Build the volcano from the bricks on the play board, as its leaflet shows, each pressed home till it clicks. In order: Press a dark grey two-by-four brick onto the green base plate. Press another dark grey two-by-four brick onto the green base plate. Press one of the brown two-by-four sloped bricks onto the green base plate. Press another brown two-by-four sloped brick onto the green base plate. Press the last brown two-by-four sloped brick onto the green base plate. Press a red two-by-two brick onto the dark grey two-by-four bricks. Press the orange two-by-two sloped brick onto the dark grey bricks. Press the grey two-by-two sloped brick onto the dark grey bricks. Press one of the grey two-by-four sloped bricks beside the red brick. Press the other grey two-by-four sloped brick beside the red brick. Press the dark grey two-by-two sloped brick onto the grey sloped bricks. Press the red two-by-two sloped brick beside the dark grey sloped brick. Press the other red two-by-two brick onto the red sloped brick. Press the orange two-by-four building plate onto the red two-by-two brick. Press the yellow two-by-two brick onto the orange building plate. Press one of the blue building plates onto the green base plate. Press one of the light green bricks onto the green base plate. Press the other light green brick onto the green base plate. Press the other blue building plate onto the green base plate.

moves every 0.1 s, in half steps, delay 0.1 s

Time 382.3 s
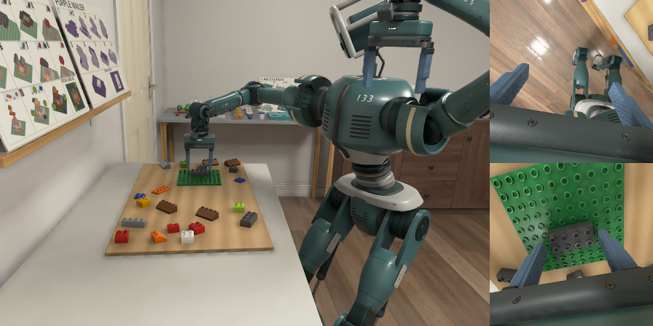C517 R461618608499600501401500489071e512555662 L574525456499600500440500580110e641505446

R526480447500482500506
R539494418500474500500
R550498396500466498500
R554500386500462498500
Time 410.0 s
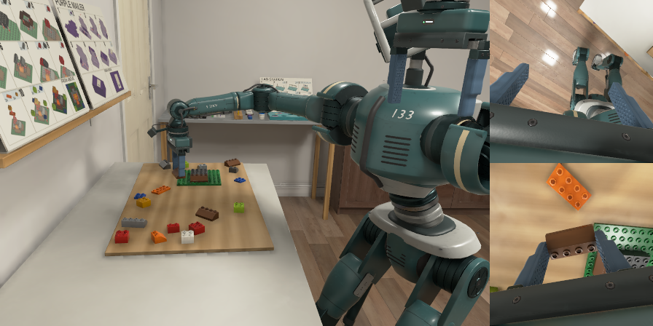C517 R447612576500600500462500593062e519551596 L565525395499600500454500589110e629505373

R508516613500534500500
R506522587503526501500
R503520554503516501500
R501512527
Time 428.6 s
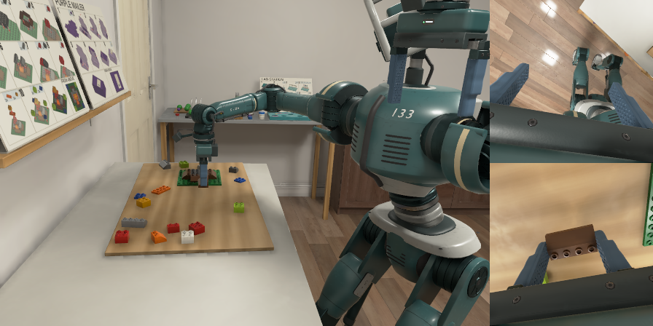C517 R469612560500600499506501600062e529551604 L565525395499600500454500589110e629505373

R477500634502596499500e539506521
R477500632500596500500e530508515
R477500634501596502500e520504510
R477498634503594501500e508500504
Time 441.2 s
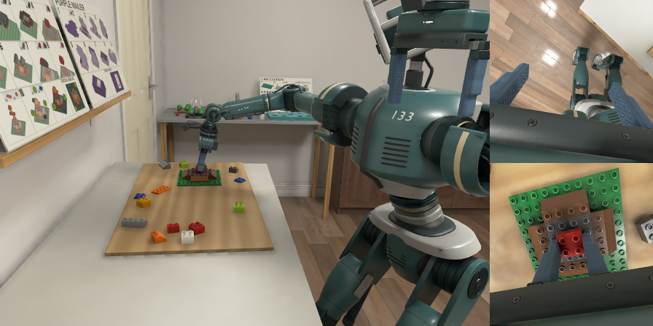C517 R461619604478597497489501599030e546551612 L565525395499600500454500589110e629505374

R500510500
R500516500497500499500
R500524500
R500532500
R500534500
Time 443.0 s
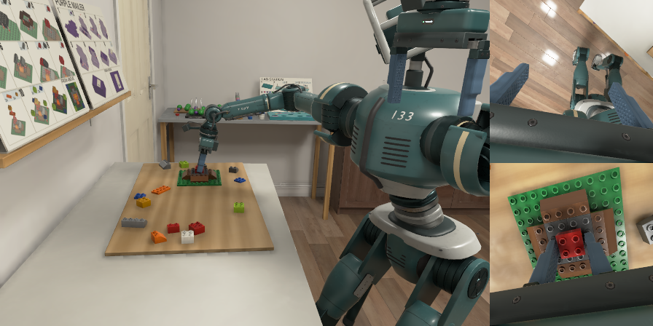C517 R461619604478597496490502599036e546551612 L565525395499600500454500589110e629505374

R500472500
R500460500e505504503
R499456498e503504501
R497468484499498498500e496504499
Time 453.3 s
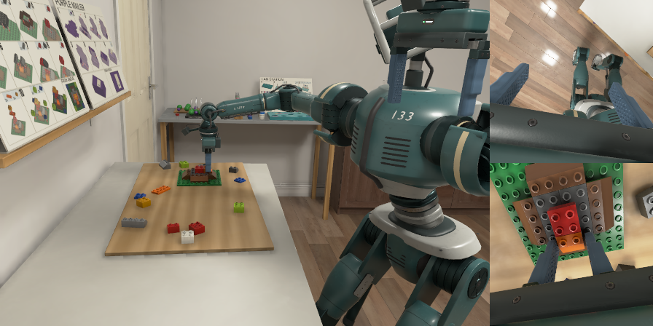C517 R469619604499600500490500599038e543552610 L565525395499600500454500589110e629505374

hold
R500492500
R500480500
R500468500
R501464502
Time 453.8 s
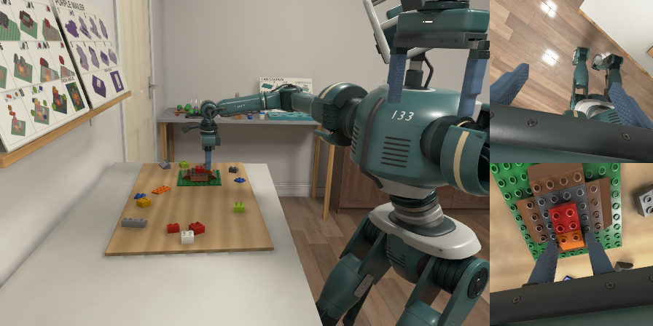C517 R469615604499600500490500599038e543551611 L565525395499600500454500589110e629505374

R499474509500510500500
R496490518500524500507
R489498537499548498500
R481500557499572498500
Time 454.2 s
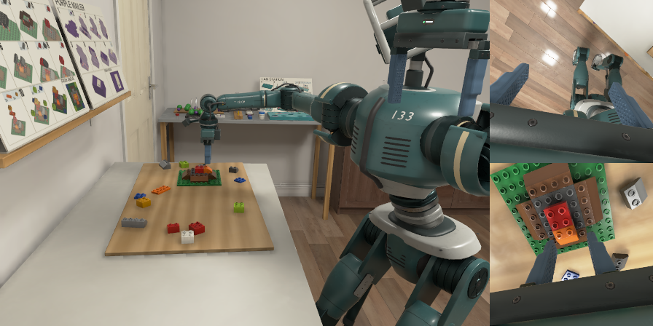C517 R468612607499600500502500600045e544551611 L565525395499600500454500589110e629505374

R477502571500590500500
R475504576503598501500
R477516577503596501500
R479528570500588500500
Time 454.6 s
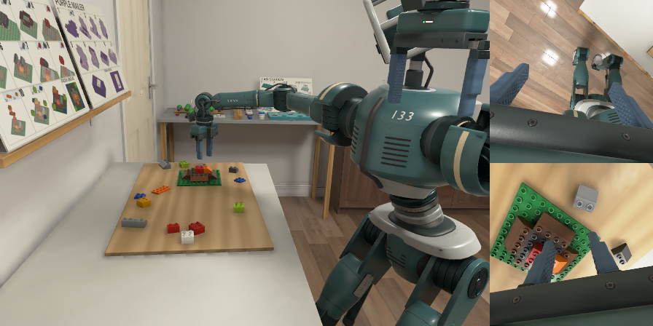C517 R463612622500600500564500577045e537551608 L565525395499600500454500589110e629505374

R485532556500568500500
R489526535503544501500
R495516516503522501500
R498506507
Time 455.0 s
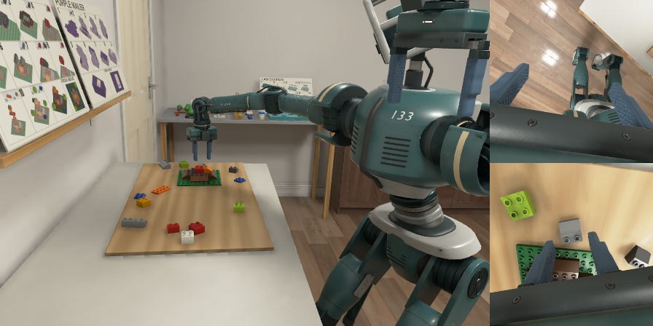C517 R460618633500600500591500540045e528553603 L565525395499600500454500589110e629505374

hold
hold
R499510498
R499522498500500500495
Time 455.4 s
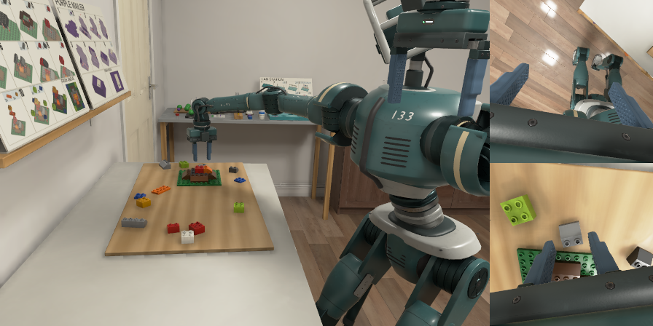C517 R460619633500600500591500540045e528553603 L565525395499600500454500589110e629505374

R499530498
R500530500
R501522502
R500512500500500500477
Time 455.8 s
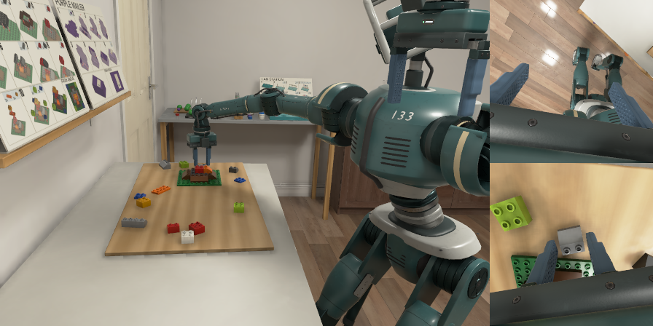C517 R460625633500600500591500540040e527554603 L565525395499600500454500589110e629505374

hold
hold
hold
R500498500
R500484500
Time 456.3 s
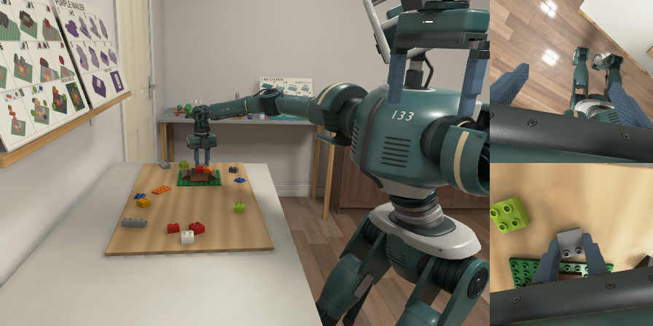C517 R460626633500600500591500540030e527554602 L565525395499600500454500589110e629505374

R499464498500498500500
R496442489500488500500
R494432477500474500500
R489440455499448498500
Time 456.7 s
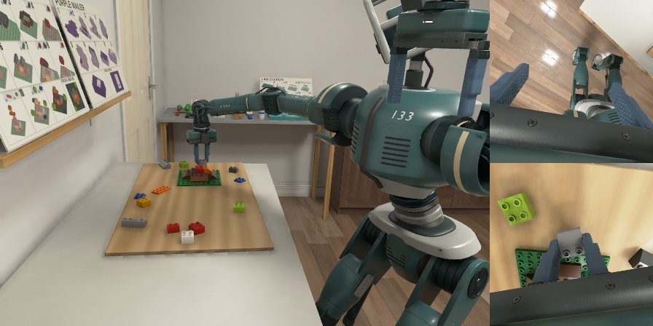C517 R460619632500600500590500544030e528553604 L565525395499600500454500589110e629505374

R485458436499424498500
R480480422499406498500
R478496417500400500500
R478510417499404498500
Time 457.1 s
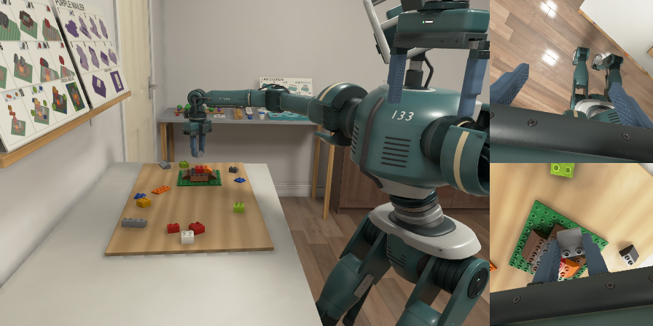C517 R457609619500600500557499582030e530552605 L565525395499600500454500589110e629505374

R482516426499414498500
R489516447497436499500
R493512466498460501500
R497506486500482500500
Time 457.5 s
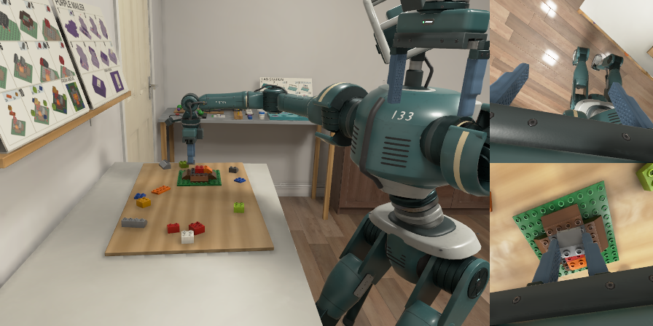C517 R453611604501600501498499600030e528552603 L565525395499600500454500589110e629505374

R499502496
hold
hold
hold
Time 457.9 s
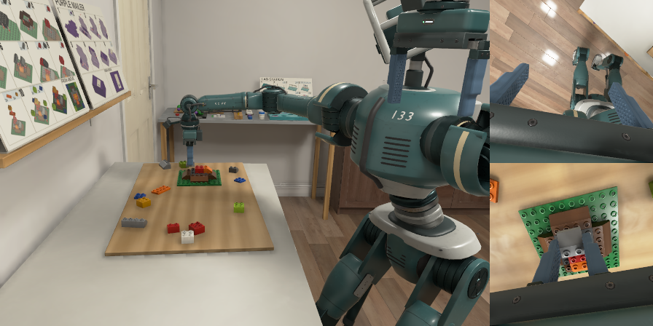C517 R453612602501600501490500599030e527553603 L565525395499600500454500589110e629505374

hold
hold
R503500501
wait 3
R499506503499500503500
R499510503
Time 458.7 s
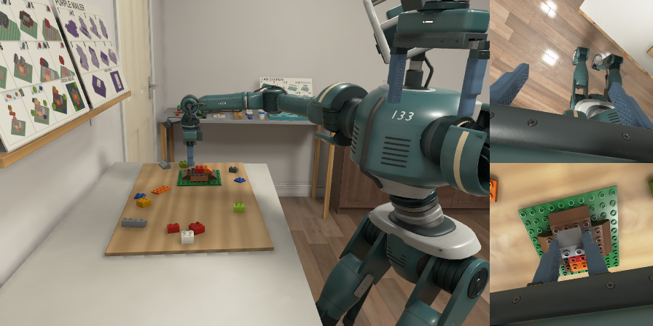C517 R453612602500600500490500599030e527552603 L565525395499600500454500589110e629505374

R501518502499500503500
R503524501
R503526501
R500522500
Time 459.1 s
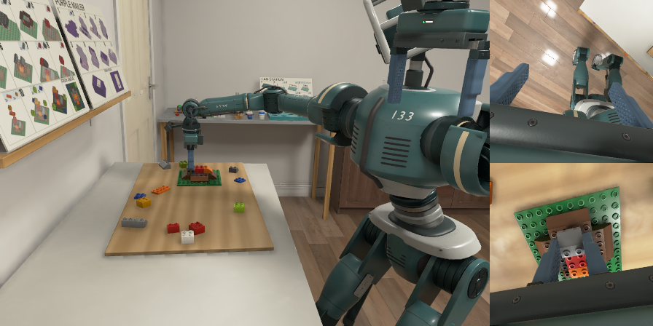C517 R453616603499600500490500599030e528553603 L565525395499600500454500589110e629505374

R499520498
R500518500
R500526500
R500528500
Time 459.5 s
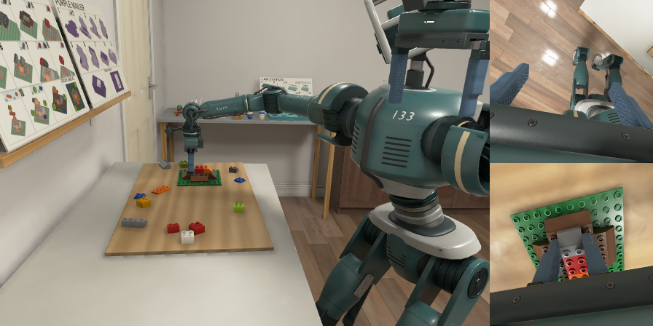C517 R453619603498600500490500599030e528553603 L565525394499600500454499589110e629505374

R500528500
hold
R500518500
R500508500
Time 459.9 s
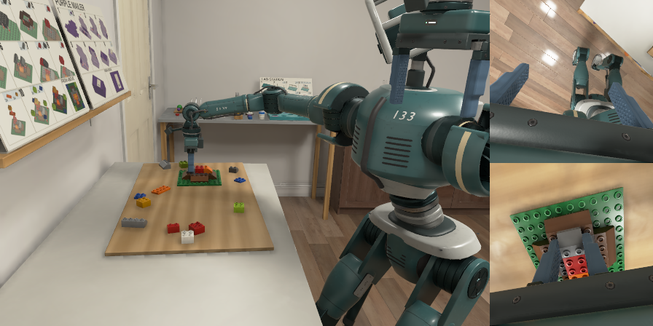C517 R453619603498600500490500599030e527553603 L565525394499600500454499589110e629505374

R500506500
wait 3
R500502500
hold
hold
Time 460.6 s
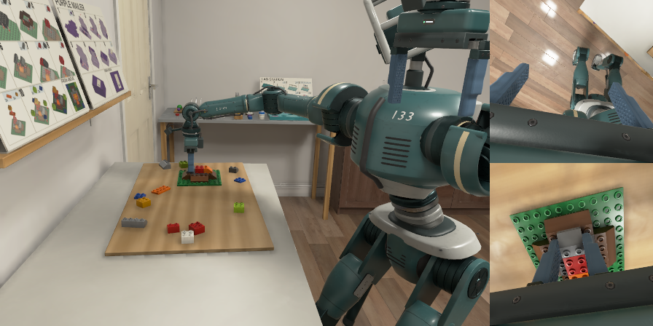C517 R453619603499600500490500599030e528553603 L565525395499600500454500589110e629505374

hold
R500500500
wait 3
R500500500500500500510
R500500500500500500506
hold
hold
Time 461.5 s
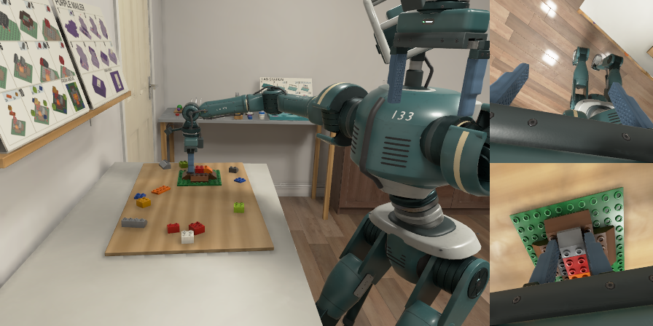C517 R453619603499600500490500599036e528553603 L565525395499600500454500589110e629505374

R500498500
R500488500
R500478500
R500468500
R499464496500498500500
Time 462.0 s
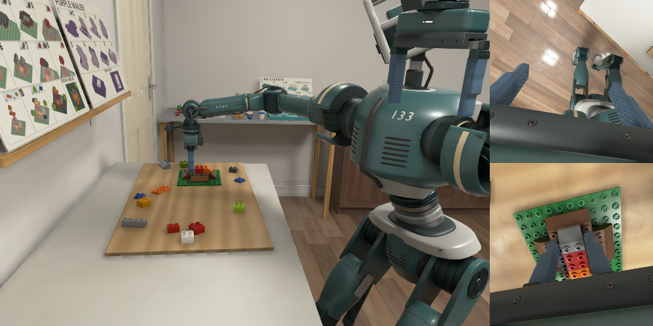C517 R453615603499600500490500599036e528552603 L565525395499600500454500589110e629505374

R496476482500494500500
R489492461500486500540
R481500430499472498540
R473500401499460498538
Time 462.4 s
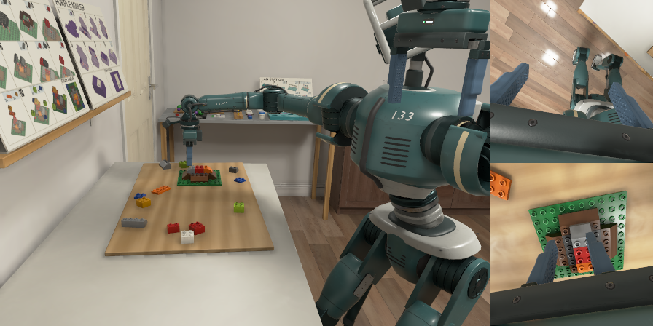C517 R451612595499600499479500598049e526553602 L565525395499600500454500589110e629505374

R467500382500452500500
R466502374500450500500
R466504372500448500500
R465506370500448500500
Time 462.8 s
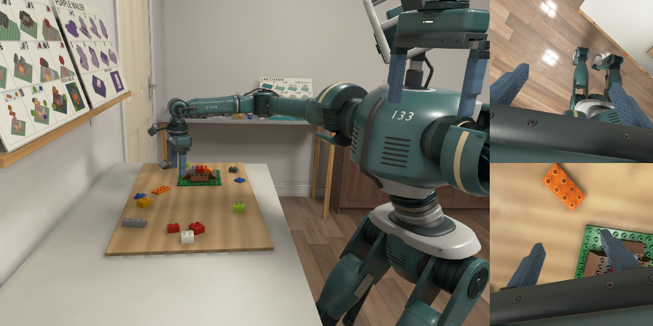C517 R445612572499600499449500586078e518555596 L565525395499600500454500589110e629505374

R466508372500448500500
R467512370500448500500e439506424
R465514370500448500500
R466514372500448500500
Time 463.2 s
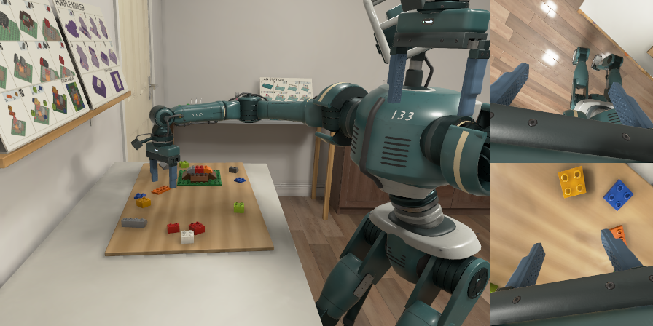C517 R438614544500600499420500560078e505557582 L565525395499600500454500589110e629505374

R468514372500448500500
R467514376501450502500
R469514382501452502500
R473512393500458500500
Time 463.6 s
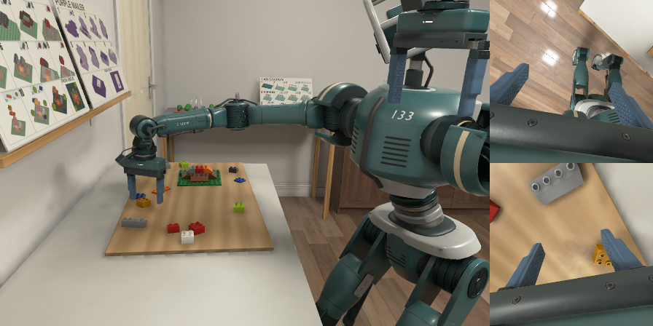C517 R430617517500600500403500525078e495559560 L565525395499600500454500589110e629505374

R479508425500470500500
R487506456501482502500
R494502483501492502500
hold
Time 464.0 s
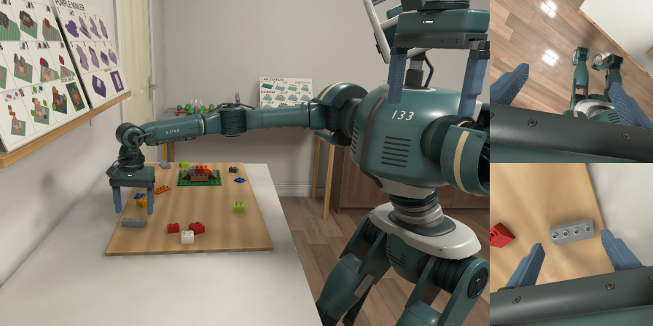C517 R427618503500600500400500505078e492560539 L565525395499600500454500589110e629505374

R500500500
hold
R500504500
R499512503
R497522505500500500495
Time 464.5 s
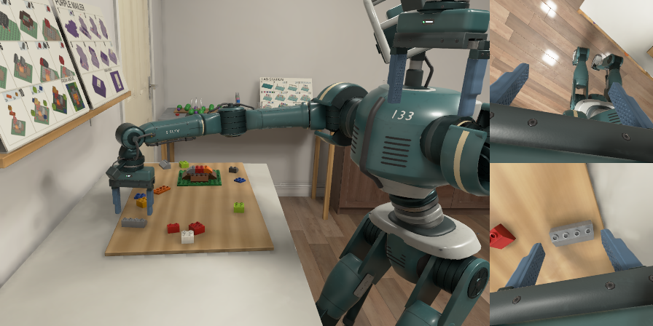C517 R426619503500600500400500505078e492560539 L565525395499600500454500589110e629505374

R497528505
R500530500
R502522499
R500510500
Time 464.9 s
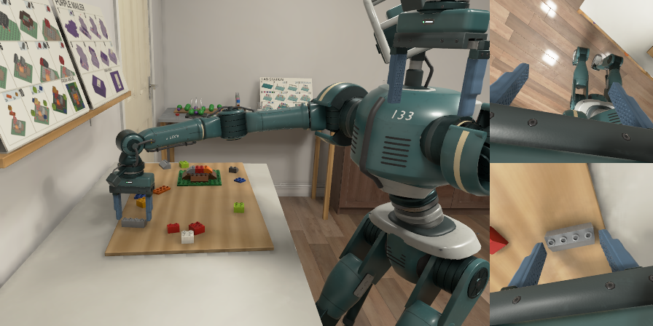C517 R426625503500600500400500505073e492563538 L565525395499600500454500589110e629505374

hold
R500502500
R500500500500500500477
R500500500
